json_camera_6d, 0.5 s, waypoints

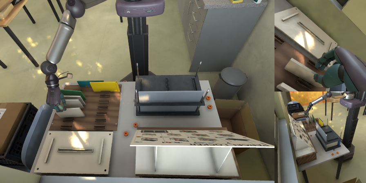R -427 88 930, 6 58 82, 3 82 -58, 14, tips 15 32 125, 23 61 126, 6 61 125, -10 41 66, -22 39 60. Base. Camera 917, -6 -57 -82
{"arm": {"position": [-0.427, 0.088, 0.930], "rotation": [0.998, -0.058, -0.036, 0.026, 0.816, -0.577], "gripper": 0.014, "thumb": [0.015, 0.032, 0.125], "index": [0.023, 0.061, 0.126], "middle": [0.006, 0.061, 0.125], "ring": [-0.010, 0.041, 0.066], "little": [-0.022, 0.039, 0.060]}, "base": [0.000, 0.000, 0.000]}

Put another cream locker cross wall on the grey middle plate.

{"arm": {"position": [-0.424, 0.105, 0.953], "rotation": [0.998, -0.058, -0.037, 0.027, 0.821, -0.570], "gripper": 0.014, "thumb": [0.015, 0.033, 0.125], "index": [0.023, 0.061, 0.126], "middle": [0.006, 0.062, 0.126], "ring": [-0.010, 0.040, 0.066], "little": [-0.021, 0.039, 0.059]}, "base": [0.000, 0.000, 0.000]}
